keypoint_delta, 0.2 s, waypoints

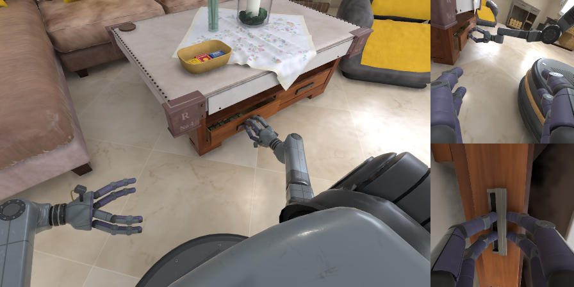R 187 769 759, -55 9 83, -5 -100 7, 14, tips 22 -17 175, 22 16 175, -22 16 175, -22 -17 176. L -267 630 256, 89 34 31, 41 -29 -86, 151, tips 22 88 176, 22 -88 176, -22 -88 176, -22 88 176. Camera 820, 0 78 63, 100 0 0

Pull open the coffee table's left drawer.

R518500473500487501501514499t500520490i500471485m500471485r500530485 L500500500499500500499500500
